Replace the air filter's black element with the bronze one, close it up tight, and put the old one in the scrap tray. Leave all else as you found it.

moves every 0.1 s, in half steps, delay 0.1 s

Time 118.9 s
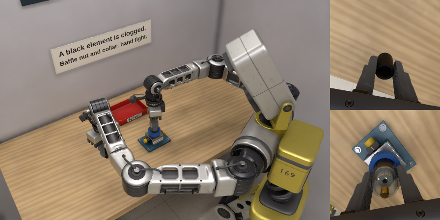C540 R491739504500600500484500599037e555685538 L448729458500600500569500572024e482688396

hold
hold
R498506501500498500500
R498518501500494500500
R500528500500492500500
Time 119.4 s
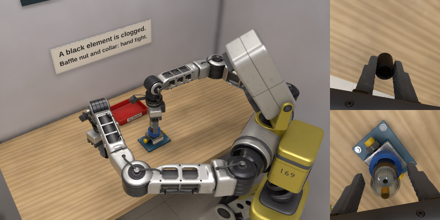C540 R491740504500600500484500599066e555685538 L448729458500600500569500572024e482688396

R500530500500492500500
R500524500500494500500
R500512500
R500504500500500500460
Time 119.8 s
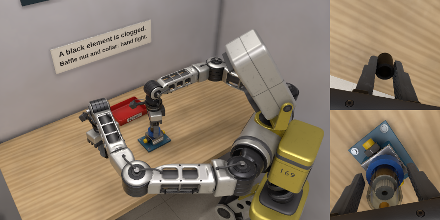C540 R491746504500600500478500598066e555688538 L448729458500600500569500572024e482688396

R500500500500500500460
R500500500500500500460
R500500500500500500490
R500500500500526500490e499490498
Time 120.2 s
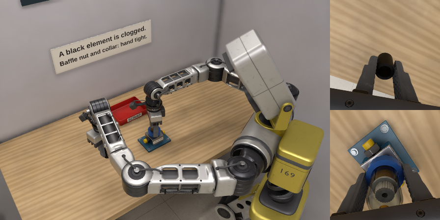C540 R491746504500600500478500598053e555688538 L448729458500600500569500572024e482688396

R500502500500574500490
R500502500500608500500
R500504500500620500500
R500504500500620500500
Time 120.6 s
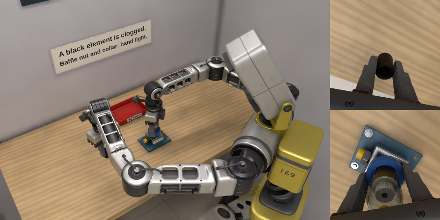C540 R491746504500600500535500594053e555687538 L448729458500600500569500572024e482688396

R500504500500620500500
R500504500500622500500
R500504500499622498500
R500504500499620498500
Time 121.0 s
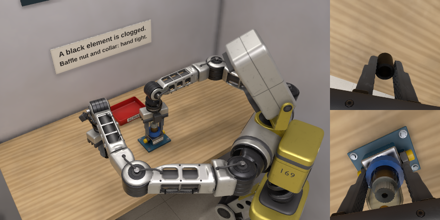C540 R491746504500600500595500530053e555686538 L448729458500600500569500572024e482688396

R500504500500620500500
R500504500500620500500
R500504500499620498500
R500504500499622498500
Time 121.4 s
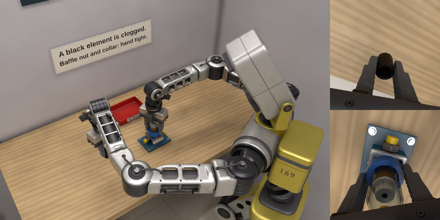C540 R491746504500600500584500445053e555685537 L448729458500600500569500572024e482688396

R500504500499622498500
R500504500500620500500e502488499
R500504500500620500500
R500504500498620501500
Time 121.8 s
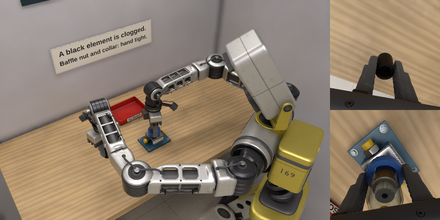C540 R491746504500600501509501400053e555684537 L448729458500600500569500572024e482688396

R500504500498620501500
R502504499499620498500
R502504499498622501500
R502504499498622501500
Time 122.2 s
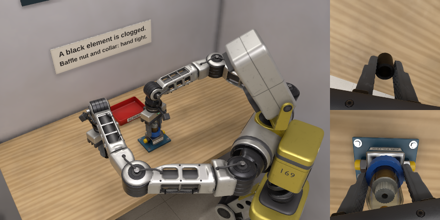C540 R491746504500600501428500431053e555682536 L448729458500600500569500572024e482688396

R502504499497620500500
R500504500498620501500
R500504500500620500500
R500504500500610500500
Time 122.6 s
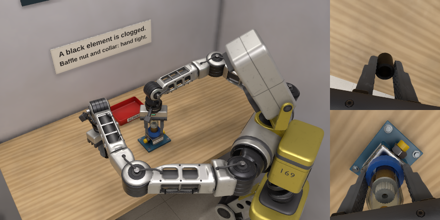C540 R491746504500600500401500514053e555681536 L448729458500600500569500572024e482688396

R500504500500594500500
R500504500500566500500
R500504500500530500500
hold
